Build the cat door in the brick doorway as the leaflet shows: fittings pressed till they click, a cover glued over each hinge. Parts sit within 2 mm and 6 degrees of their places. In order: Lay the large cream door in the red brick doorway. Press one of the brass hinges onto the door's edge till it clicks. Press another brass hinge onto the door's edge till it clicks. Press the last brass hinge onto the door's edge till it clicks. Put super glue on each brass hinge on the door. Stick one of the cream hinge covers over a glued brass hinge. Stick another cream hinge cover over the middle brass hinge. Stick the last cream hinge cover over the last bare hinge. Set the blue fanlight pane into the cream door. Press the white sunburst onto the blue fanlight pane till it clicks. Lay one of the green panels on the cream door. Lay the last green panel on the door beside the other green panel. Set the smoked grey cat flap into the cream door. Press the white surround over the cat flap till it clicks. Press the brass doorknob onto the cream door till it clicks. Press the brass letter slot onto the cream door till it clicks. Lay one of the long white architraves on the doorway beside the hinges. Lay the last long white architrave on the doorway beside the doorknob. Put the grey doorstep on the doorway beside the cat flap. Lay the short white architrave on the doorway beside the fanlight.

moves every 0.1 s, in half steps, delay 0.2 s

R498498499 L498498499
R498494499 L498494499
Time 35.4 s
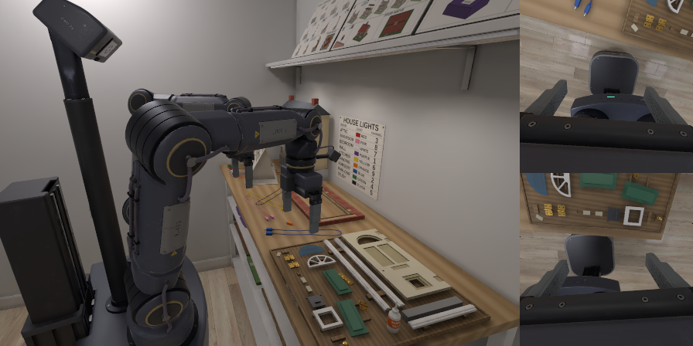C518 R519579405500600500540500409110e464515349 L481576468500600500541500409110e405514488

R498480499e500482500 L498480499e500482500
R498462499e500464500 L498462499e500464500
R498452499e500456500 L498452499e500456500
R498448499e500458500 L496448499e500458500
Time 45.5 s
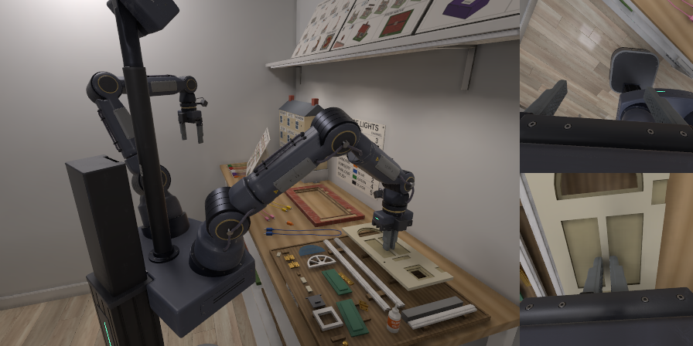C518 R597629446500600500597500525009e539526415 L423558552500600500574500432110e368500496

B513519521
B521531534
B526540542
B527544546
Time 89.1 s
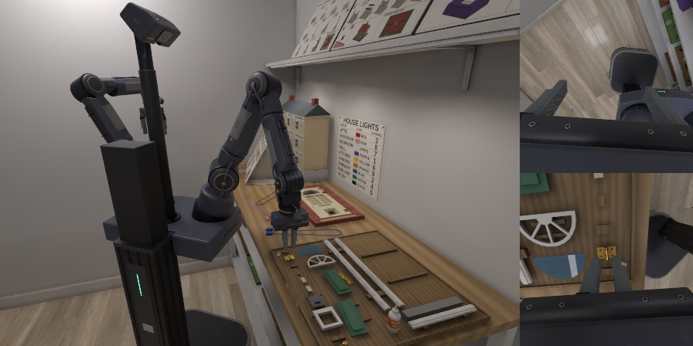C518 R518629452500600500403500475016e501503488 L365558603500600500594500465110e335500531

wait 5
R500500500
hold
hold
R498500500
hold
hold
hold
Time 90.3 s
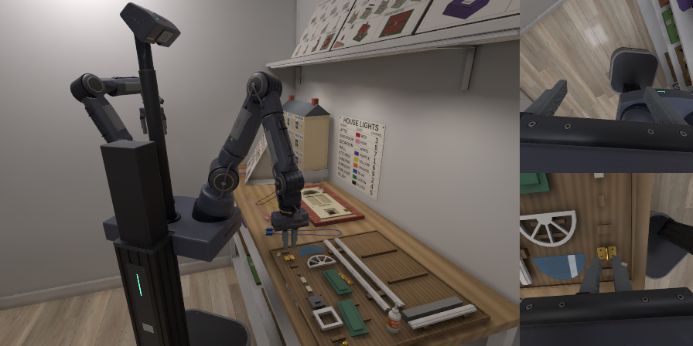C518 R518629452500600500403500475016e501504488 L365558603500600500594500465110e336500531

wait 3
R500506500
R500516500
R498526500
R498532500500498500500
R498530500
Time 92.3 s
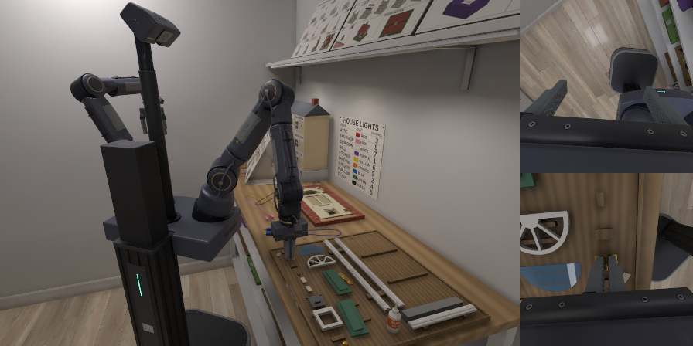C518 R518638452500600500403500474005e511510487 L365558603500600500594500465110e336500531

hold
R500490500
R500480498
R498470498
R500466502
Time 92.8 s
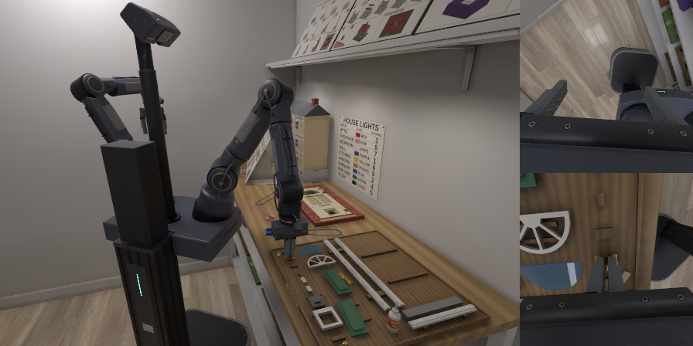C518 R518636452500600500403500474004e509508487 L365558603500600500594500465110e336500531

R508476515
R518488528
R535496552
R548498572
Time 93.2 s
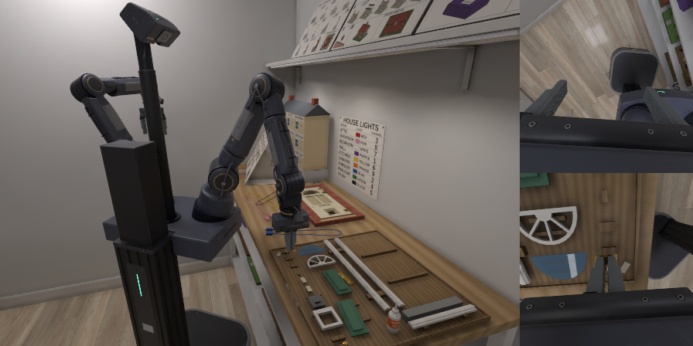C518 R519631454500600500403500474004e503505489 L365558603500600500594500465110e336500531

R556498585
R558498589
R558500587
R558500589502502500500
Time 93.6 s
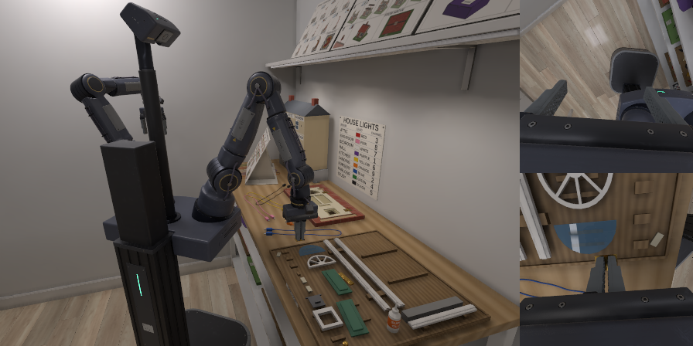C518 R532631473500600499403500474004e501503494 L365558603500600500594500465110e336500531

R558498589
R558498587
R558498589
R558500587
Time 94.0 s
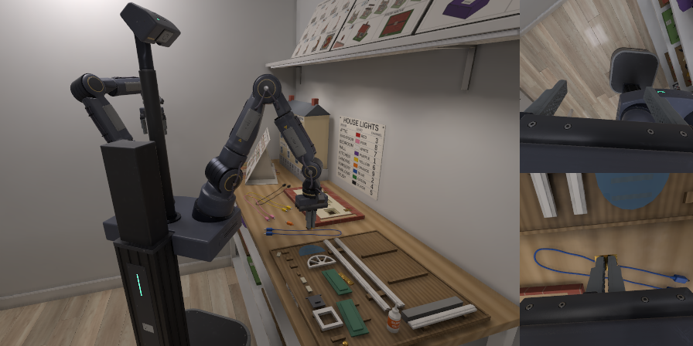C518 R545631493500600500403499475004e505506504 L365558603500600500594500465110e335500531

R560500589
R558498589
R548498590
R541498595
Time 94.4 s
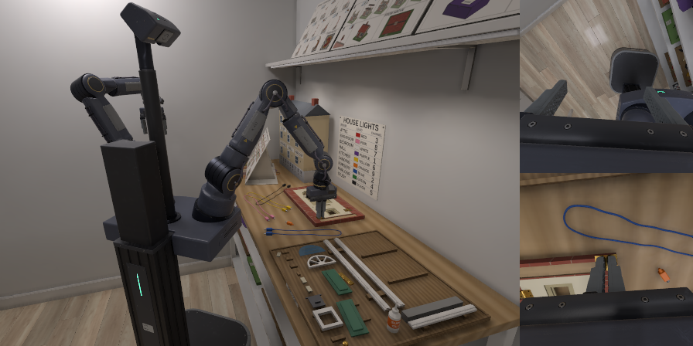C518 R557631510499600500403499475004e509510513 L365558603500600500594500465110e335500531

R529498599
R522498602
R518498603
R515498601
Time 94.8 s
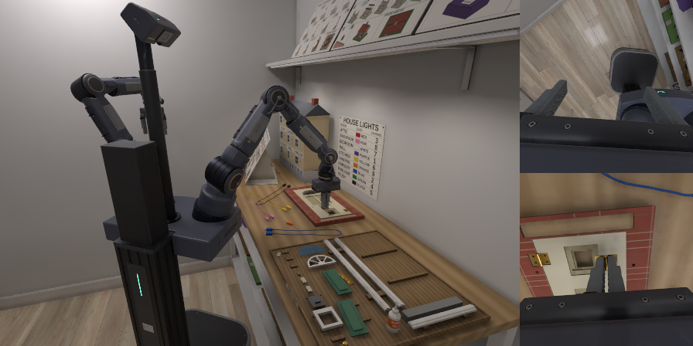C518 R565631532499600500403499475004e511515525 L365558603500600500594500465110e335500531

R514498605
R514500603
R516500603
R516498603
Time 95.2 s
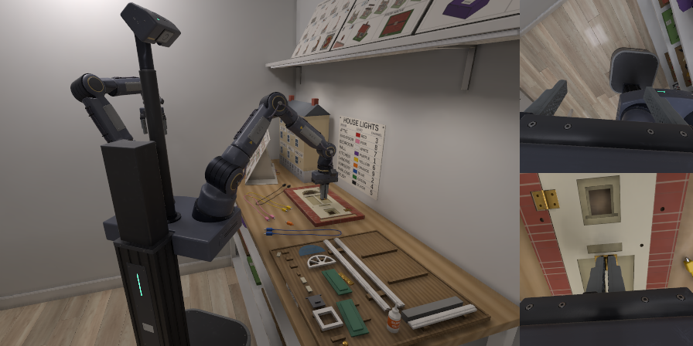C518 R569631558500600500403499475004e510524540 L365558603500600500594500465110e335500531

R516498605
R516498605
R515502601
R515508599
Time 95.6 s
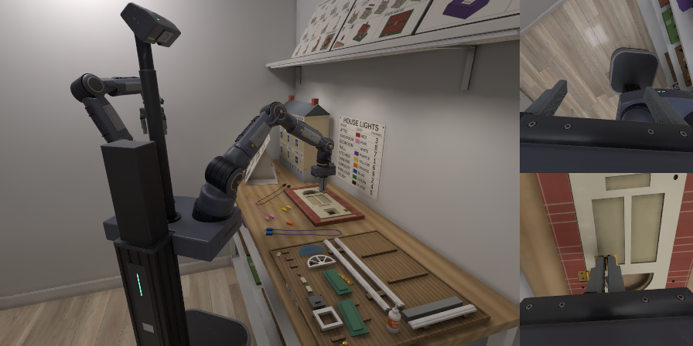C518 R572631579499600500403499475004e511532548 L365558603500600500594500465110e335500531

R512514577502502498500
R507520554
R504516528502500500500
R501512508
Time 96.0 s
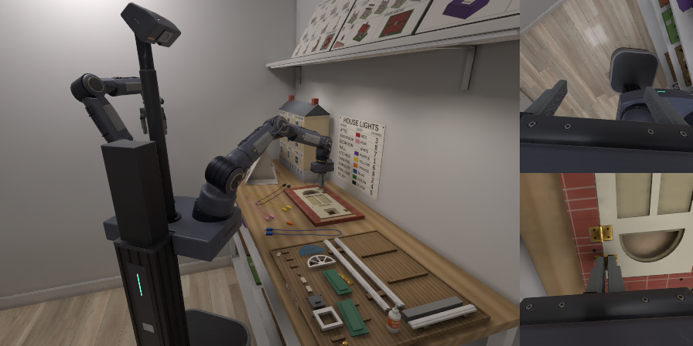C518 R575634598500600500403500476004e514547556 L365558603500600500594500465110e335500530

hold
hold
hold
hold
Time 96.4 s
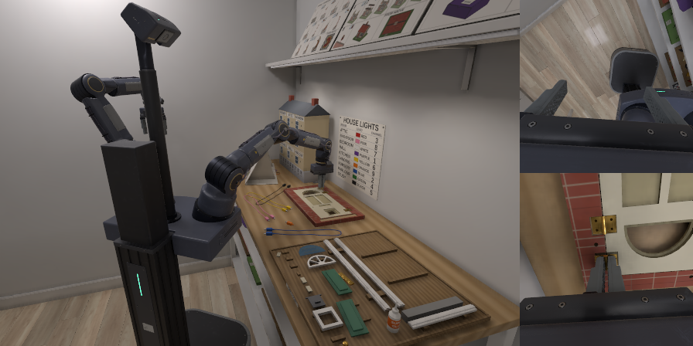C518 R576636600500600500403500476004e515552558 L365558603500600500594500465110e335500530

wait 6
R497500496
R497504496
R497508496500498500500
R497510496
R498508498
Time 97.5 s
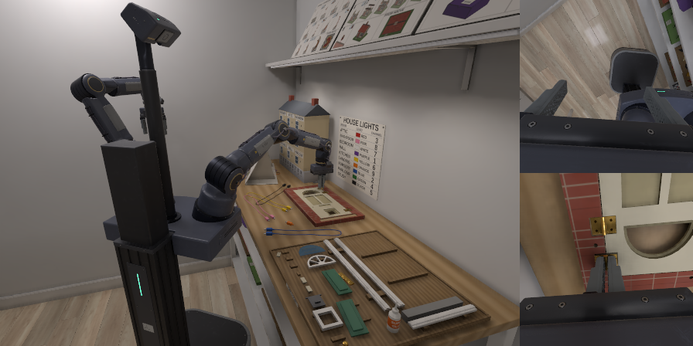C518 R576637600500600500403500475004e515552558 L365558603500600500594500465110e335500530

R498504498
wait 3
R498506498
R498510498
R498518498
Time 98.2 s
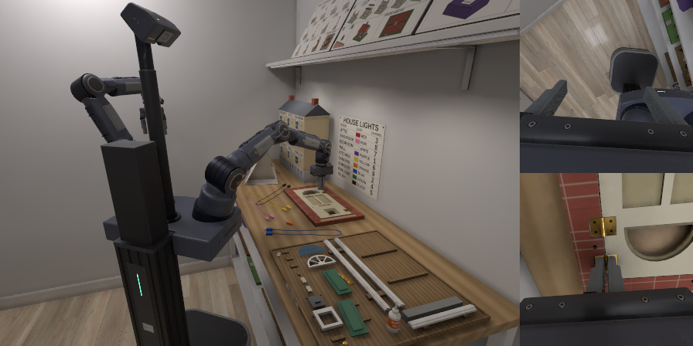C518 R575638600500600500403500475004e515553558 L365558603500600500594500465110e335500530

R498524498
R497528496
R497530496
R497530496498500502500
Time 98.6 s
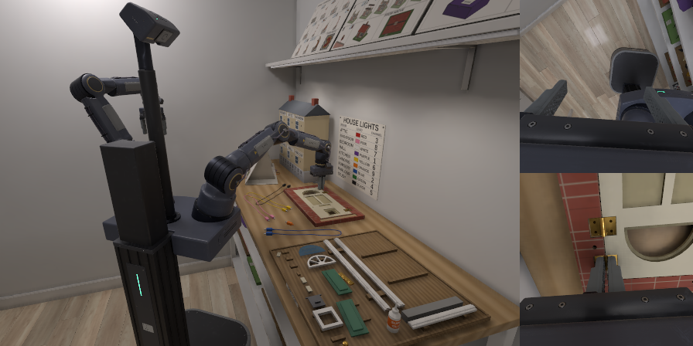C518 R575639600501600500403501475004e515553558 L365558603500600500594500465110e335500531

hold
R497526496
R497522496
R497514496
R497508496
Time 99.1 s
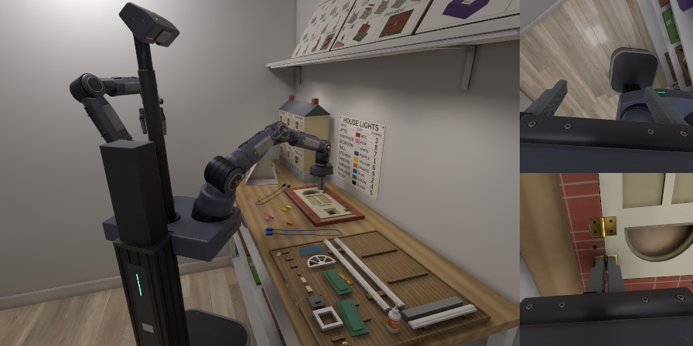C518 R575639600500600500403500475004e515554558 L365559603500600500594500465110e336500531

R497502496
R497498496
hold
hold
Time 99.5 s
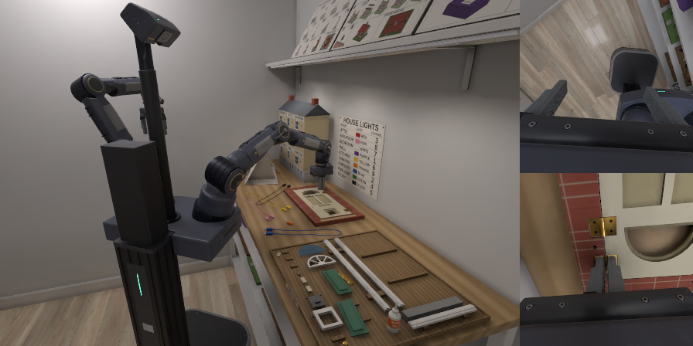C518 R575639600500600500403500475004e515553558 L365559603500600500594500465110e336500531

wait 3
R498498498500500500510
R498498498500500500507
hold
hold
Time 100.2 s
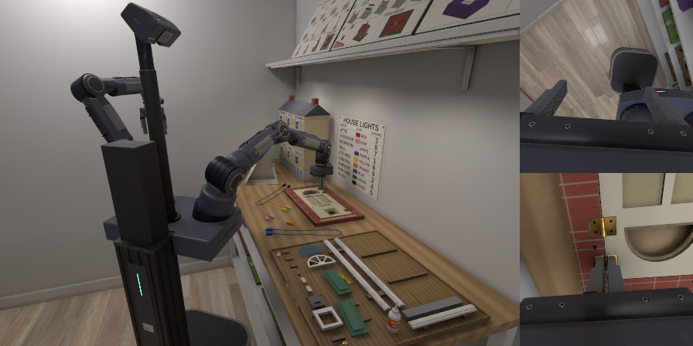C518 R575639600500600500403500475004e515553558 L365558603500600500594500465110e335500530

hold
hold
R500498498
R500498498
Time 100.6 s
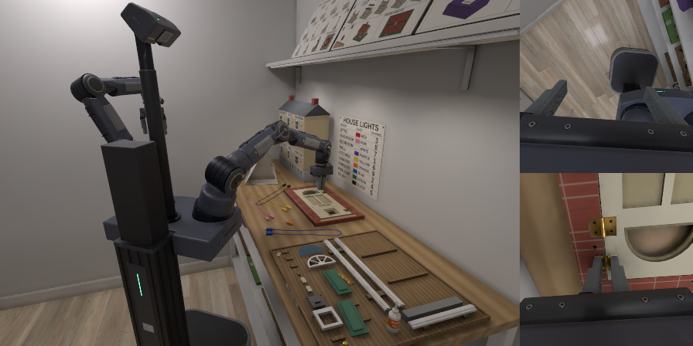C518 R575639600500600500403500475011e515553558 L365558603500600500594500465110e335500530

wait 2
R498488498
R498478498500500500489
R500468498
R499464496500502500500
R496472484500506500500
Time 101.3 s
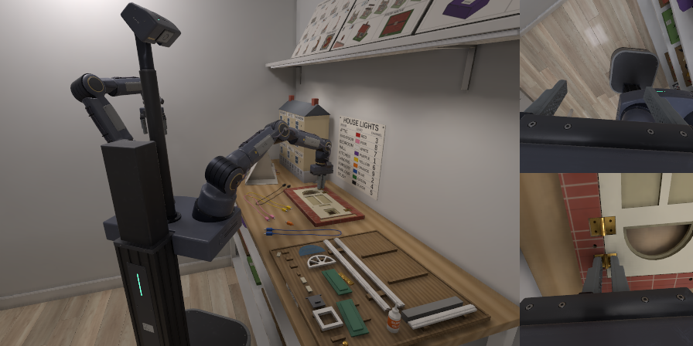C518 R575637600500600500403500475011e515552558 L365558603500600500594500465110e335500530

R492484467500512500500
R486494441500522500500
R481496418500530500500
R477498406500534500500
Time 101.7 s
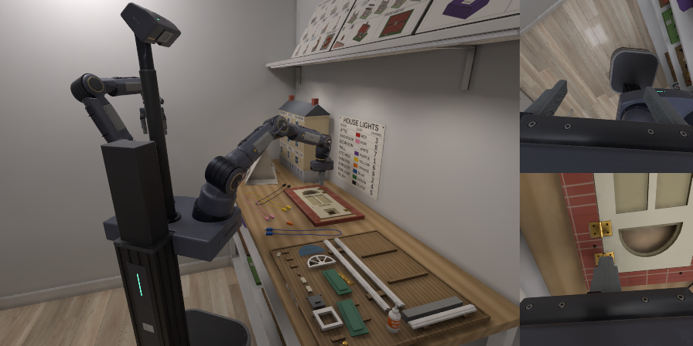C518 R575631597500600500402500479000e513546556 L365558603500600500594500465110e335500530

R477498404500536500500
R477498402500538500500
R477498402500538500500
R477498402498536500500
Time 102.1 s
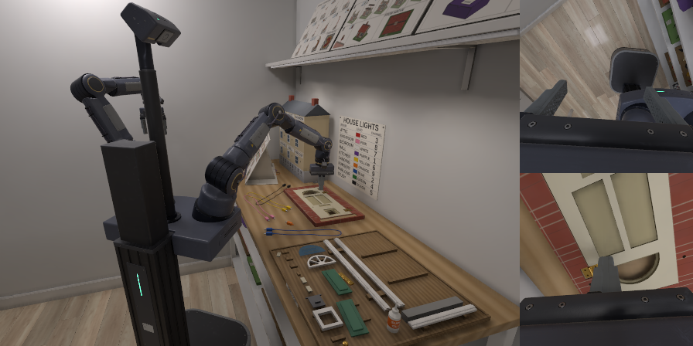C518 R570631577500600500400500505000e509532550 L365558603500600500594500465110e335500530

R479498402498536500500
R479500402500538500500
R477500400500538500500
R477498400498536500500
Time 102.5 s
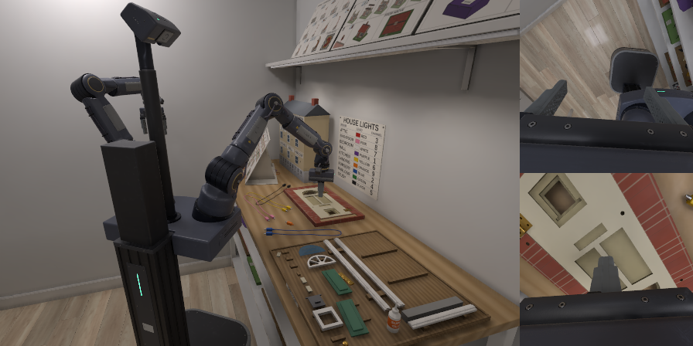C518 R566631556500600500406500533000e506522542 L365558603500600500594500465110e335500531

R477498402498536500500
R475500402500538500500
R469500407500538502500
R458498411500536502500
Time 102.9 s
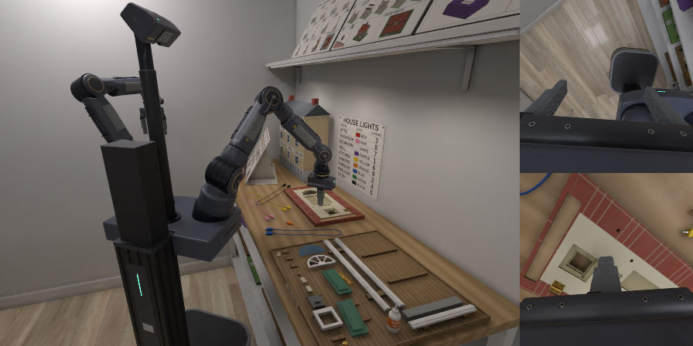C518 R560631531500600500421500561000e506515532 L365558603500600500594500465110e335500531

R448498416500536500500
R443498419498536500500
R439498419498536500500
R437500420500538500500
